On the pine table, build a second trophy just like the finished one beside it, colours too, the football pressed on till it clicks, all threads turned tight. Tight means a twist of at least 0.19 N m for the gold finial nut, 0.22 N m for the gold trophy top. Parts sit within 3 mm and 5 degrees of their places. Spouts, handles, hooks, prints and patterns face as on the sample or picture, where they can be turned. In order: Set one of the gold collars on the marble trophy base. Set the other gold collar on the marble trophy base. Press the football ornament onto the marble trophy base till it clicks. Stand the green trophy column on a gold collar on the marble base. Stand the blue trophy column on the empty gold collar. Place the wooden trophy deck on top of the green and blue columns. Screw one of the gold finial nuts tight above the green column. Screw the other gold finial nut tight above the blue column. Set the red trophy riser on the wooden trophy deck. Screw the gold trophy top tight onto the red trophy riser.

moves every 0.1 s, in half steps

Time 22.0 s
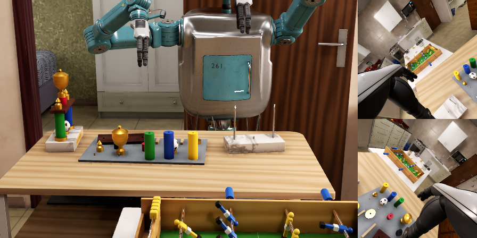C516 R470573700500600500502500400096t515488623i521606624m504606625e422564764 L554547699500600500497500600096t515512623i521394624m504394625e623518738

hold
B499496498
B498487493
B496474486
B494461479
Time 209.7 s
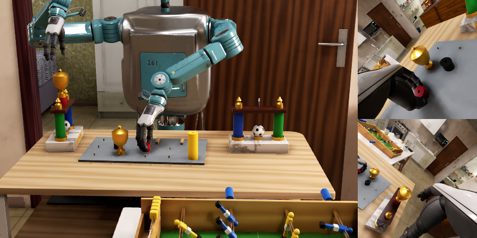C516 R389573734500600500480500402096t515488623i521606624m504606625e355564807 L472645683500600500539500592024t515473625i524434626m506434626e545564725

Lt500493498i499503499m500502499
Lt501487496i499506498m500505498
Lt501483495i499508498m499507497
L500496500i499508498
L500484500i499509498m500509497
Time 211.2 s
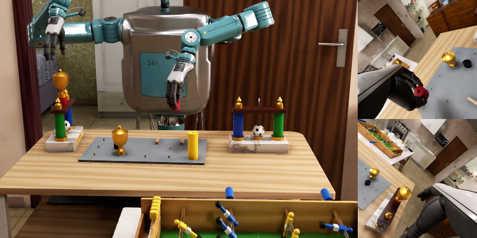C516 R389573734500600500480500402096t515488623i521606624m504606625e355564807 L500607685499600500536501593021t515471624i524435626m506434625e576540734

L618452508
L620458508502496498500
L622464507
L624470507e584520572
L624476507502498500500e577524576
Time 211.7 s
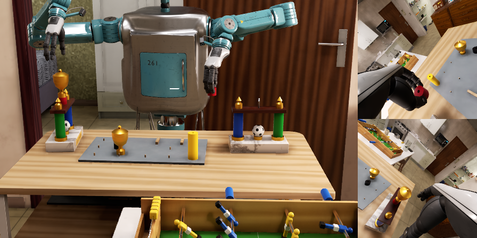C516 R389573734500600500480500402096t515488623i521606624m504606625e355564807 L532596688500600500534500594021t515471624i524435626m506434625e601542751

L624480507500496500500
L622488507
L620494506
L605506505502498498500
L583520505
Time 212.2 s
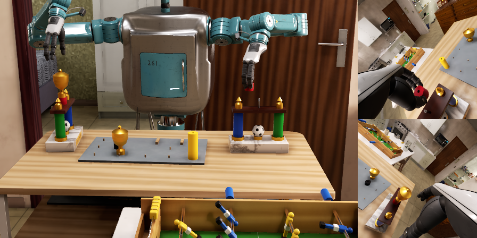C516 R389573734500600500480500402096t515488623i521606624m504606625e355564807 L563593690499600500532500595021t515471624i524435626m506434625e616553770

L552528504t502484495
L523528501
L506520499
hold
hold
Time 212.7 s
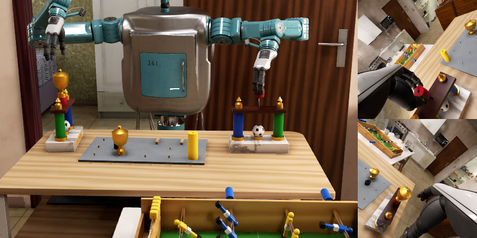C516 R389573734500600500480500402096t515488623i521606624m504606625e355564807 L570599690500600500532500595021t515471624i525435626m506434625e618557773

L498500500
hold
hold
L500502502498500502500
L501502504
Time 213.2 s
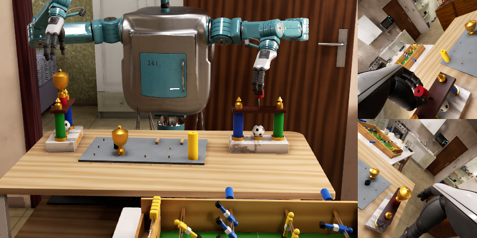C516 R389573734500600500480500402096t515488623i521606624m504606625e355564807 L570599690499600500532501595021t515471624i525435626m506434625e618557774

L501504504498500502500
L499504504498500502500
L499508504498500502500
L500510502
L500510500
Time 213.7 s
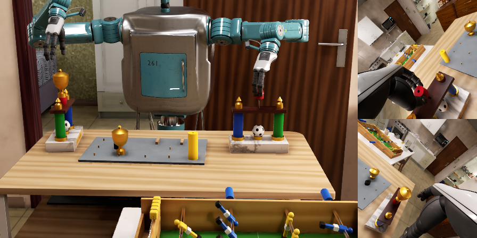C516 R389573734500600500480500402096t515488623i521606624m504606625e355564807 L570601691498600499532502595021t515471624i525435626m506434625e618559775

L500510500
L500512500
L500512500
L500512500
L500512500t503485495i498509497
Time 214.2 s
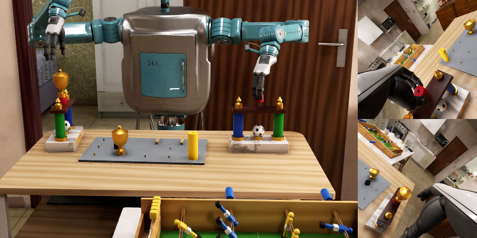C516 R389573734500600500480500402096t515488623i521606624m504606625e355564807 L570604691498600499532502595021t515471624i525435626m506434625e619559775

L500512500
L500510500
L500510500
L500510500
L500512500
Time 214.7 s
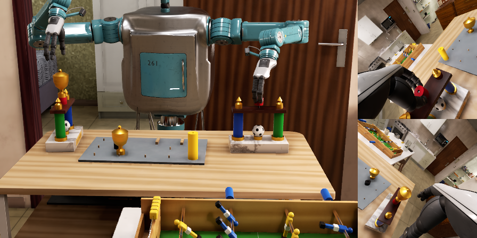C516 R389573734500600500480500402096t515488623i521606624m504606625e355564807 L570607691498600499532502595021t516471624i524435625m506435625e619560775

L500512500
L500512500
L500510500t501484496m500507498
L500510500
L500510500
